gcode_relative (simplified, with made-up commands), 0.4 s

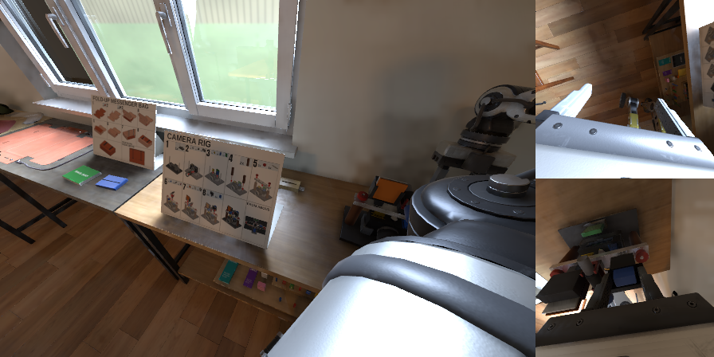R 57 -589 218, -11 23 -97, -90 -43 0, 46. L 391 281 337, 15 0 -99, 0 -100 0, 110. Base. Head -40 41. Camera 104 -54 539, 58 -48 -66, -64 -76 0

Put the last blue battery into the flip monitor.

T1 G91 G1 X1.0 Y7.3 Z48.2
